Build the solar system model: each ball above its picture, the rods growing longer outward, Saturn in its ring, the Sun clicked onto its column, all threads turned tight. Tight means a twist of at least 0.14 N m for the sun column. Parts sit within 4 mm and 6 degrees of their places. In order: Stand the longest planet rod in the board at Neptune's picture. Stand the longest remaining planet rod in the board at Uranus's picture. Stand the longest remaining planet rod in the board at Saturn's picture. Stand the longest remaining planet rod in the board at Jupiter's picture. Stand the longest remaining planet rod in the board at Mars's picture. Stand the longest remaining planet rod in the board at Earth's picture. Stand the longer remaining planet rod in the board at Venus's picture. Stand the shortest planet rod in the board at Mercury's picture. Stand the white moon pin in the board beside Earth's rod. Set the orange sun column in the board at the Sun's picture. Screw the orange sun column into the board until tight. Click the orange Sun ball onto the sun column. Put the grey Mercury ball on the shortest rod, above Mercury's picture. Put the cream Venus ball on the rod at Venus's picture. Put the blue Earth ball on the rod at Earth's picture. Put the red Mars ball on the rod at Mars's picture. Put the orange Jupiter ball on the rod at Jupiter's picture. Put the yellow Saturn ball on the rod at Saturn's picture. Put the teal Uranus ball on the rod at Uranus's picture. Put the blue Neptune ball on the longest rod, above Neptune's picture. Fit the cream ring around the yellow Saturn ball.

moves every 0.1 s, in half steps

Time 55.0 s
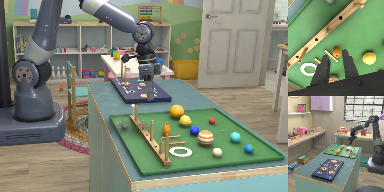C517 R509599561513599499515499599026e430497579

R523500391498522499500
R521500390498524499500
R520502392498524499500
R522502393498524499500
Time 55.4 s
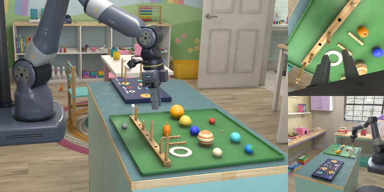C517 R514599537513599496532500595026e437501570

R522502393498524499500
R520502396498524499500
R516502410498530499500
R514502423498532499500
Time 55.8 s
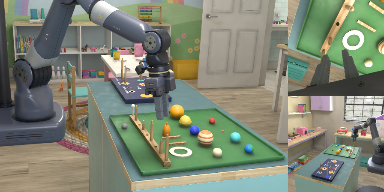C517 R518600516512599493551500586026e443507560

R515506426498520499500
R514510423
R509514442
R506516468
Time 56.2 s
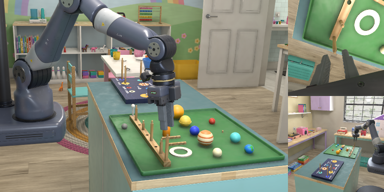C517 R520603502512599492556500583026e448513552

R503510488
R499504497
hold
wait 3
R498498503
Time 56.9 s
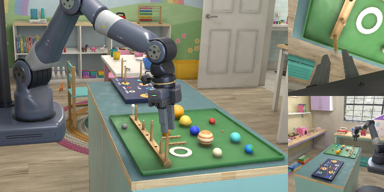C517 R520604501512599492556500583026e449514551

hold
hold
R499500502
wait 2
R499512502
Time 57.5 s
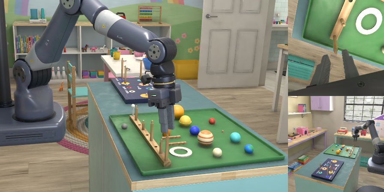C517 R520604502512599492556500583026e449514551

R499526502
R499538502
R499540502
R499538502
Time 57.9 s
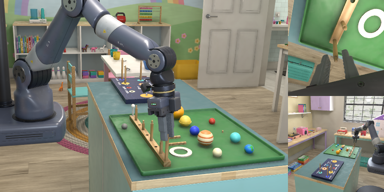C517 R520611502512599492556500583026e451516550

R500528500
R500516500
R497508501
hold
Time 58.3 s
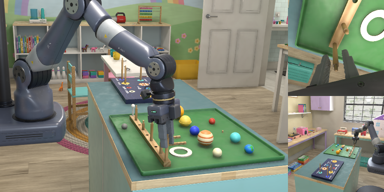C517 R520616502512599492556500583026e452518549

hold
R500498500500500500474
hold
R499500502
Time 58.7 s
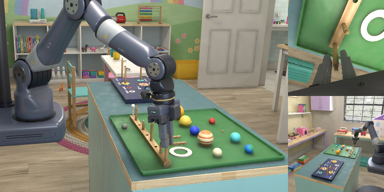C517 R520616502512599492556500583015e452518549

hold
hold
hold
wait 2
R499490502
